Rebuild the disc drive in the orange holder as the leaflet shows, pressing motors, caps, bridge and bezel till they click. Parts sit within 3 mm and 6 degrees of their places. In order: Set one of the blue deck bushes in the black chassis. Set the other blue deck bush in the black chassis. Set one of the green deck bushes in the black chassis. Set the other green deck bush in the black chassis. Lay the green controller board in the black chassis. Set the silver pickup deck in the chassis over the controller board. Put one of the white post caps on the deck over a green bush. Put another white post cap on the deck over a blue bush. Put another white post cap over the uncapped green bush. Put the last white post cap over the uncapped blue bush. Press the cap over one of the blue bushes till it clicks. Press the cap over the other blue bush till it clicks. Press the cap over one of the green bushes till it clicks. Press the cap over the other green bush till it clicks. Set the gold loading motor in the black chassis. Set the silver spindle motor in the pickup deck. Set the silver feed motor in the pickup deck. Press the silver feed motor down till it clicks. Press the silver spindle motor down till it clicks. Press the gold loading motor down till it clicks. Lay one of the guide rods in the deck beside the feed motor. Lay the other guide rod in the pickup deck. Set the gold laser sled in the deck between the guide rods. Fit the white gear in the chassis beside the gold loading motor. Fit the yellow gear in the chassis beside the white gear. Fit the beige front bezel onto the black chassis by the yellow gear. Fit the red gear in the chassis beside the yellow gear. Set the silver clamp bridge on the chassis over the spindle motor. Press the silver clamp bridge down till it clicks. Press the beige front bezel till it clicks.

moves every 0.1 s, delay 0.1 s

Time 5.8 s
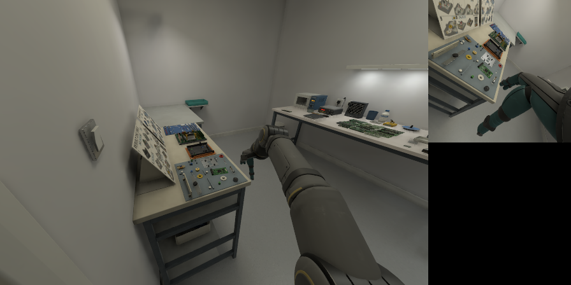C527 R531588365500600500482500598081t513490603i518589604m503590605e534553263

hold
B500499502
B499495506
B497491512
B496486519
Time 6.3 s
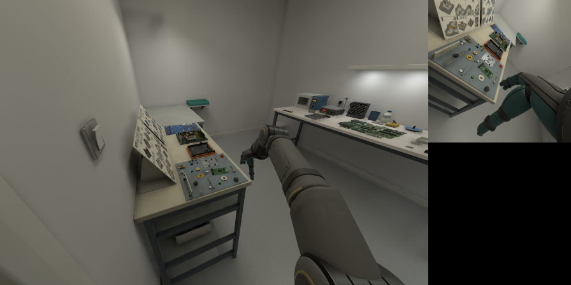C527 R532588365500600500481500598081t513490603i518589604m503590605e535553263

R501500500 B495481525
B494476531
B492472536
B491468542
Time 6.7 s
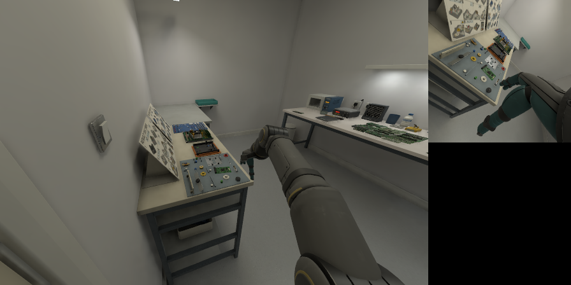C527 R534588363500600500479500598081t513490603i518589604m503590605e539553261

B491464548
B490460553
B489456557
B489452562
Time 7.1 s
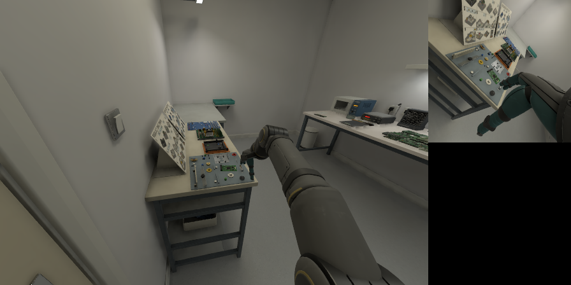C527 R532587362500600500477500597081t513490603i518589604m503590605e539553261

B489449567
B488446570
B487444573
B487442576
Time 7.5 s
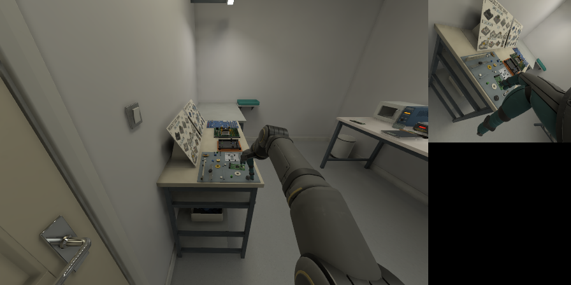C528 R533591363500600500476500597081t513490603i518589604m503590605e541556261

B487440579
B486437582
B486436584
B486435584
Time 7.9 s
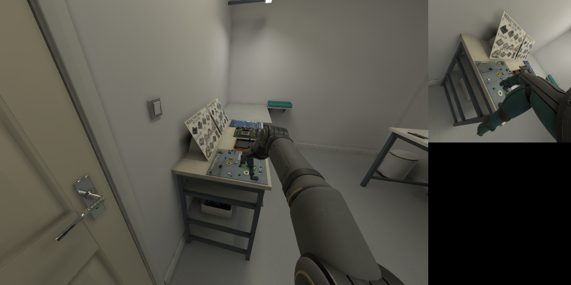C528 R535592366500600500478500598081t513490603i518589604m503590605e538557265

B486435585
B486435586
B486435586
B486435585
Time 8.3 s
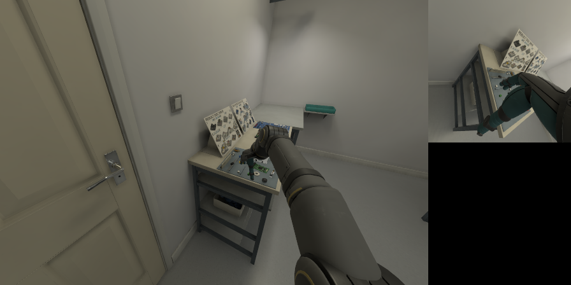C527 R533589366500600500478500598081t513490603i518589604m503590605e536554264

B486435583
B486437582
B486439580
B487440578
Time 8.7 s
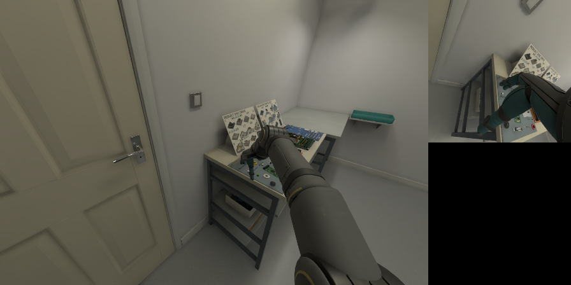C527 R532587365500600500476500597081t513490603i518589604m503590605e540552263

B487442575
B488445572
B488448569
B489451565
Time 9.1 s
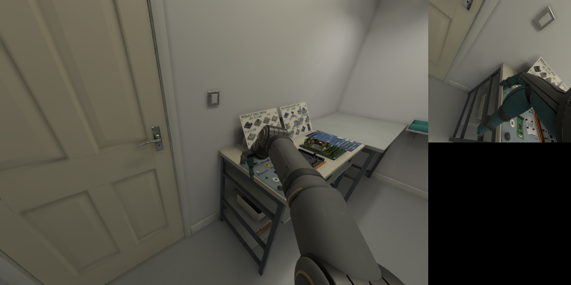C527 R532588366500600500476500597081t513490603i518589604m503590605e540554264

B489454560
B490458555
B490462550
B491466545
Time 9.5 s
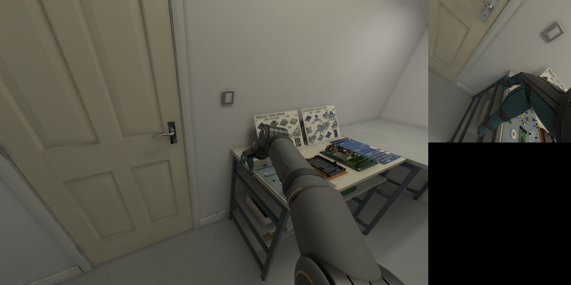C527 R532588364500600500478500598081t513490603i518589604m503590605e537554262

B492470539
B493474534
B494479528
B496484522
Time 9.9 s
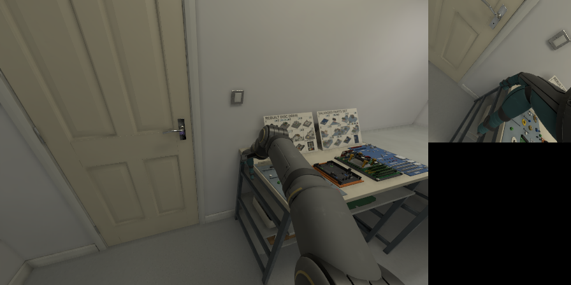C527 R535591366500600500481500598081t513490603i518589604m503590605e536556264

B497488516
B498492510
hold
B500495500
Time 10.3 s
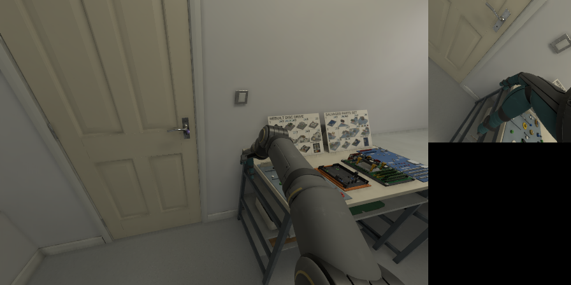C528 R530592361500600500480500598081t513490603i518589604m503590605e533557259

B501488499
B502478500
B503469500
B504462500
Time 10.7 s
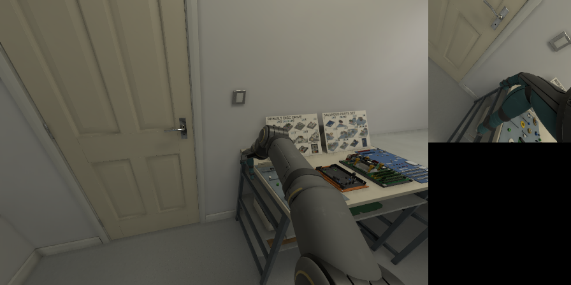C527 R541589365500600500481500598081t513490603i518589604m503590605e544554263

B504455501
B504448501
B505442500
B506438500
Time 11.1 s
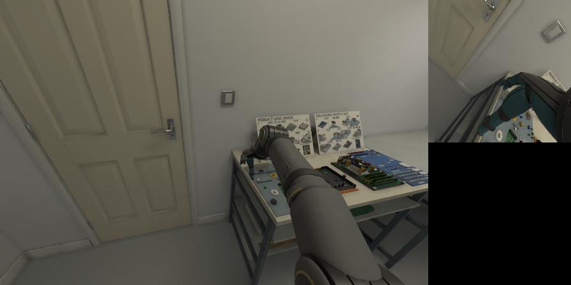C527 R537589367500600500482500598081t513490603i518589604m503590605e536555264

B506435501
B506432501
B506430501
B506430500
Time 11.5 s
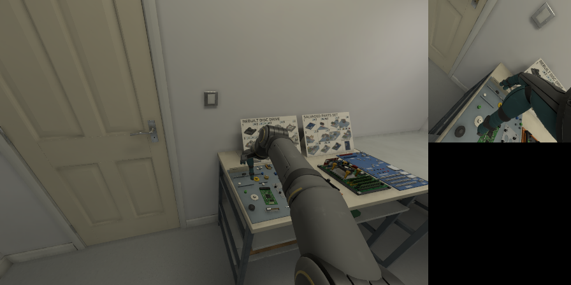C527 R542586365500600500482500598081t513490603i518589604m503590605e543551263

B506431500
B506432501
B506435501
B506440500
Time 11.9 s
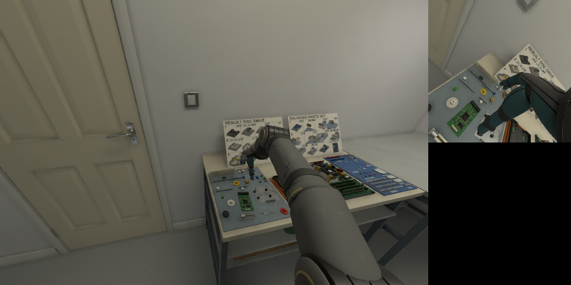C527 R539589367500600500481500598081t513490603i518589604m503590605e541554265

B505445500
B504451501
B503457501
B503465500
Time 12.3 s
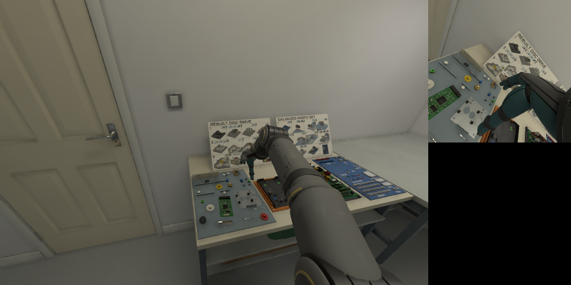C527 R537583369500600500481500598081t513490603i518589604m503590605e540548267

B503473500
B502482500
B501490500
hold
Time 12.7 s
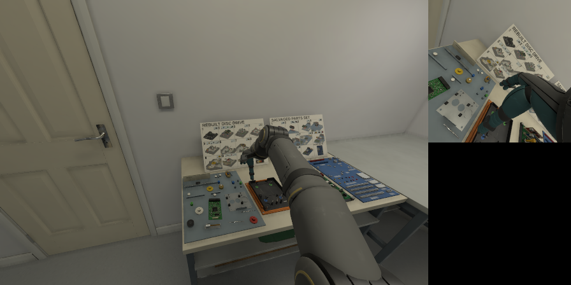C528 R534590362500600500483500598081t513490603i518589604m503590605e535555260

hold
hold
hold
hold
R500498501
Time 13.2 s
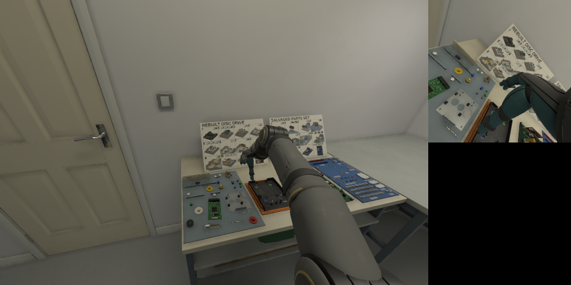C528 R534589362500600500483500598081t513490603i518589604m503590605e535555260

R500492501e500492500
R500483500e500483500
R501474500e500476500
R501469500e500475501
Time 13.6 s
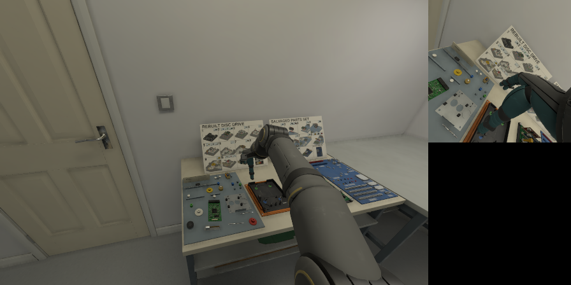C527 R534587365500600500482500598081t513490603i518589604m503590605e536553263

R500471501e500475501
R500474501e500475501
R500477501e500475500
R501481501e500475499
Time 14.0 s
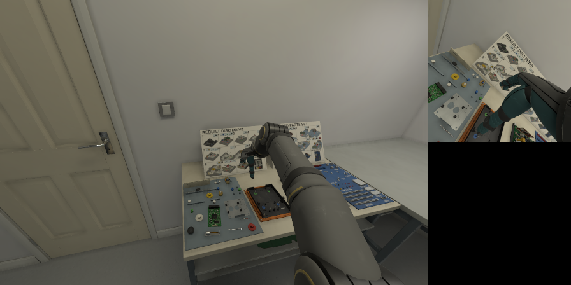C527 R533584365500600500481500598081t513490603i518589604m503590605e536551263

R501489501e500482499
hold
hold
hold
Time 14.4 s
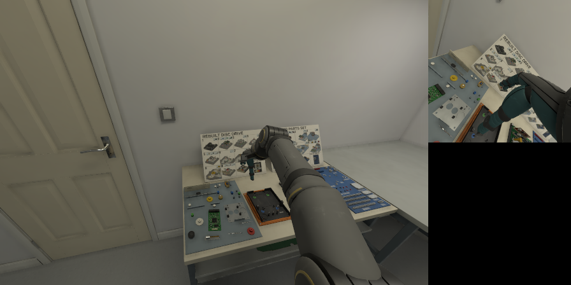C527 R533589367500600500482500598081t513490603i518589604m503590605e534554264

hold
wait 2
Ri499500500m500489500
Ri497500500m500467492
Ri496500500m501453473
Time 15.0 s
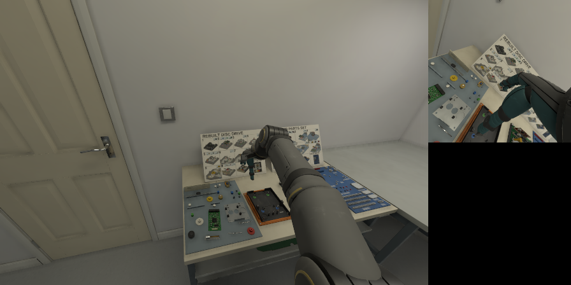C527 R533588367500600500482500598080t513490603i517589604m503575604e534554264

Ri496500500m502461461
Rm502480467
hold
Rm500499493
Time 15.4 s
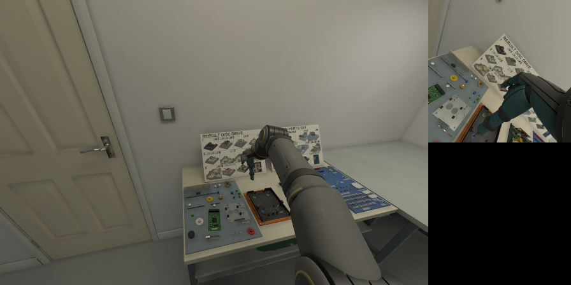C527 R533588367500600500482500598061t513490603i513588604m505537566e534554264

hold
R498499503t500504501i500495501m500500499
R492500508t500510501i500490501
R484502516500501500500t500512501i500488500
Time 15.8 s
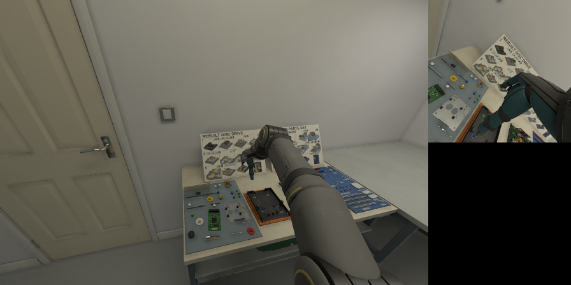C527 R533588367500600500483500598056t513492604i513584606m505537562e534554265

R475506526500503500500t500513500
R470516531500504500500i500496499
R469534532500506500500t500506500i500496500m500500499
R473550528500507500500t500502500i500498500m499500500
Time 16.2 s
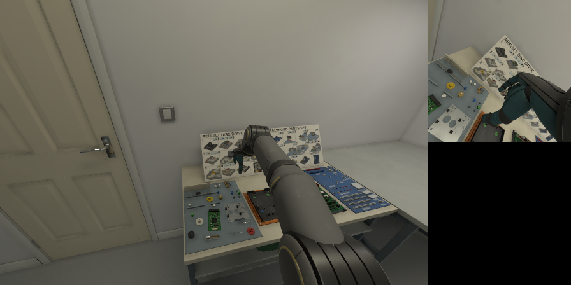C527 R522594378500600500487500599036t513506604i513573605m505537562e532554274

R480560521500507500500t500502500i500497500m500500501
R487559513501506501500t500506500i500494500m500500499
R493552507501505501500t500502500i500498500m501500500
R497541504
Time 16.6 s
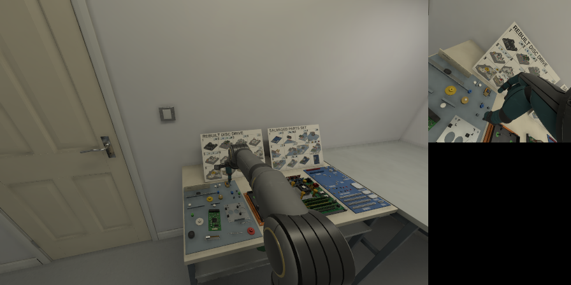C527 R517613383500600500495500600030t513510604i513568605m505537562e531555280

R499529502500502500500i500502500m500500501
R499518501t500499500
hold
hold
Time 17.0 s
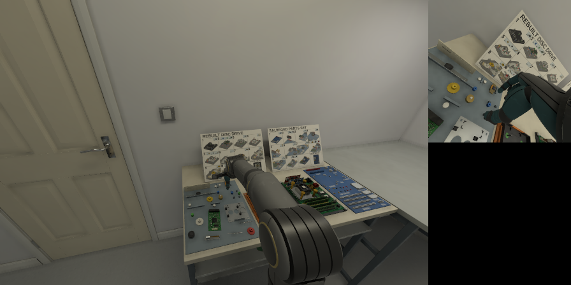C527 R516624384500600500497500600031t513509604i513570605m505536563e530556283

hold
hold
hold
R501500501
hold
R501500501
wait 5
R497499507500501500500t500506500i500494500
R492500515500502500500t500511500i500489500
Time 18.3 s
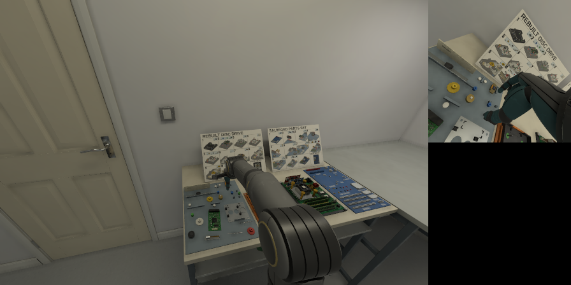C527 R516624384500600500497500600031t513509604i513570605m505537563e530556283

R487506526500505500500t500512500i500488500
R484515532500507500500t500502500i500498500
R485528530500509500500t500506499i500494499m500500498
R488539522500510500500t500503500i500497500m500500499
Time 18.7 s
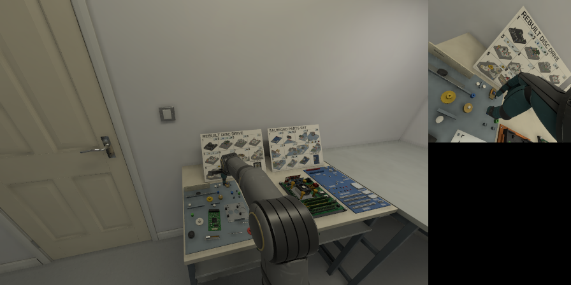C527 R511627394500600499504501600017t513519605i513560605m505537563e525561295

R493540513501509500500t500502500i500497500
R497534507501506500500t500505499i500494499m500500499
R499523503501503500500t500501500i500499500m500500501
R500513501t500504499i500496499m500500501
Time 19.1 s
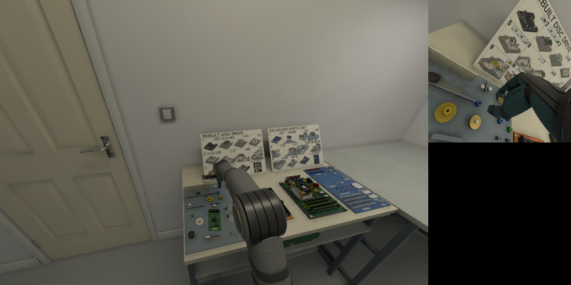C527 R508640398500600500514500599009t513523604i513554605m505536561e520565301

R501505500500501500500t500499501i500502501
R501502500
hold
Rt500499500
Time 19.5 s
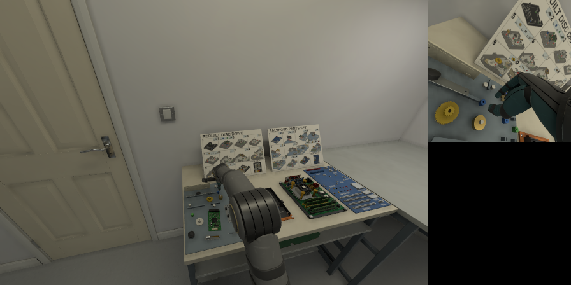C527 R508643399500600500515500599010t513523605i513555605m505536562e520566301

hold
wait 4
R498507501
R495515501
R495520501
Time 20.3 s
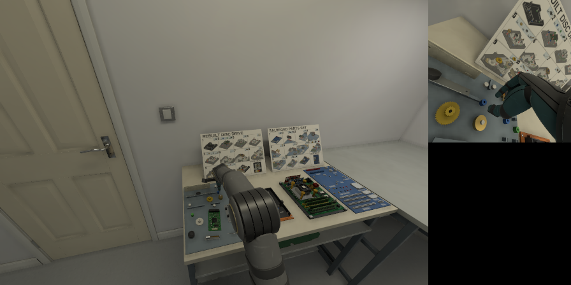C527 R508645399500600500515500599011t513522605i513556606m505536562e519566302

R496518500
R498514500
R499510500
hold
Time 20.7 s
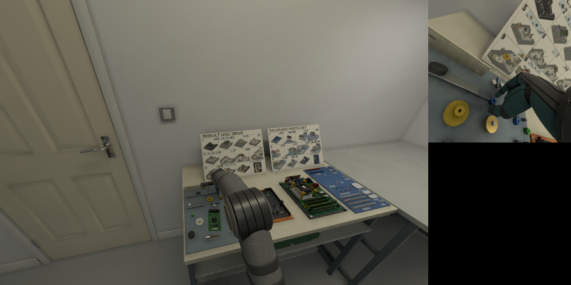C527 R506651399500600500515500599011t513522605i513556606m505536562e517568304

hold
hold
Rt500503500i500496500
Rt500506500i500494500
Ri500494500
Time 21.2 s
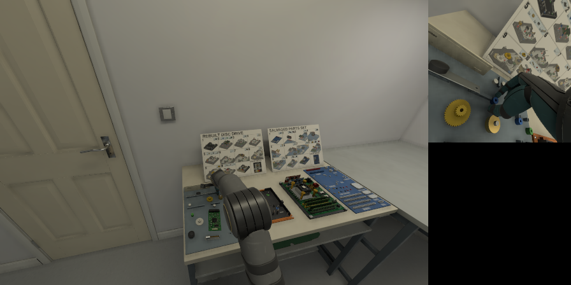C527 R506652399500600500515500599009t513524605i513554606m505536562e517568304

Rt500505500i501494500
Rt500505500i501494500
Rt500502499i500496499
Ri500497498m500500499
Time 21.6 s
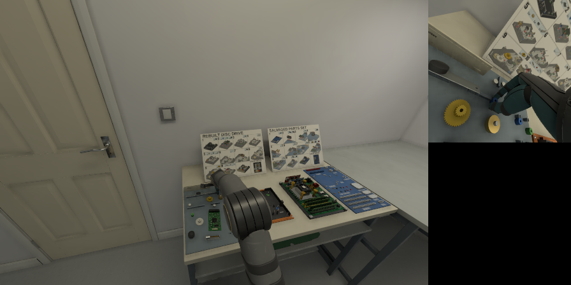C527 R506651399500600500515500599003t513528605i513549607m505536562e517568304

Rm500500498
hold
hold
hold
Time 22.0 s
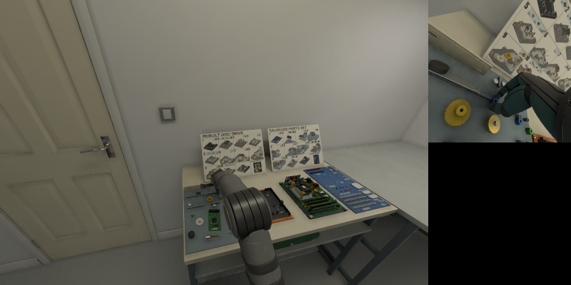C527 R506652399500600500515500599003t513527604i513549605m505537560e517568304

R501498500t501507498i501495498m500500498
R501496500t501508498i501494498m500500497
R502492500
R504487499500499500500m500500497
R512481496501498500500
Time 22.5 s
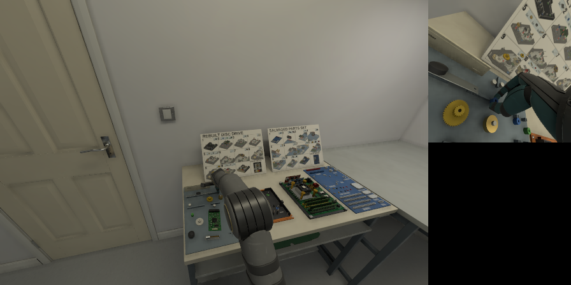C527 R507649399500600500514500599002t513528604i513549605m505537557e518567303

R524476492501496500500m500500498
R542480486500494500500
R557488482500493500500m500501498
R566495478500491500500
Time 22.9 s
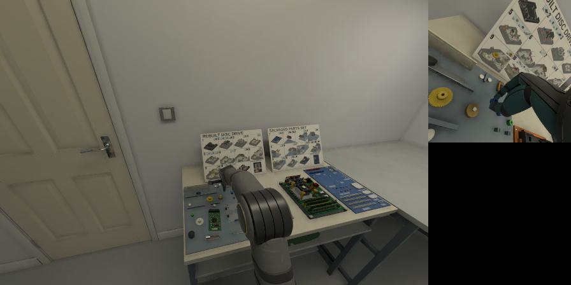C527 R520642394500600501508499600002t513528604i513549605m506537555e527562297

R568498477500490500500
R569499477500489500500
R570500477500489500500
R571500477500490500500
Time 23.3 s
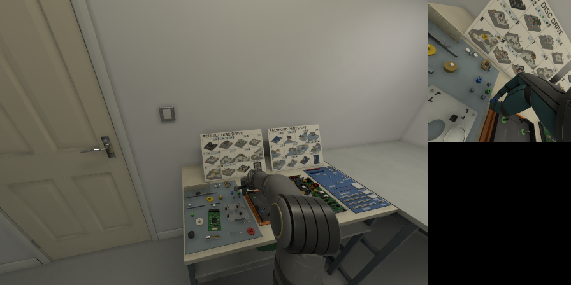C527 R545642385500600501495499600003t513528604i513549605m506538554e541559290

R570499477500490500500
R566500478501491500500
R560500480501492500500
R549503484500495499500
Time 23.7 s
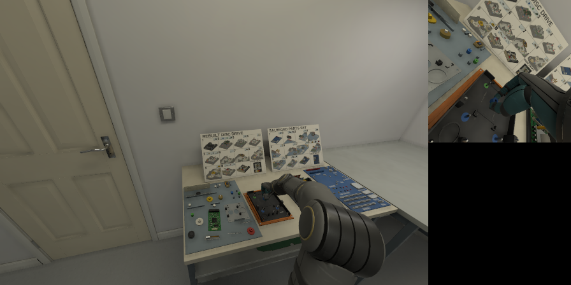C527 R569642377499600502484498599003t513528604i513549605m506538554e551560286

R538504488500496499500
R524505492
R514504496
R505503498
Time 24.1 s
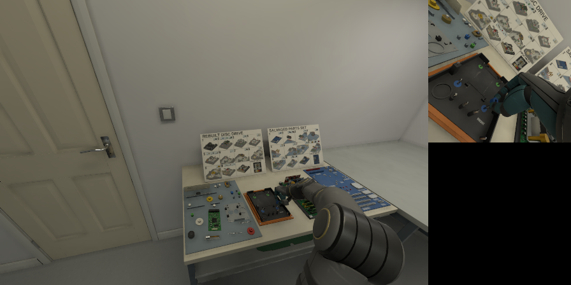C527 R579643373500600502480498598003t513528604i513549605m506538554e556561286

hold
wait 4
R499500501
hold
hold
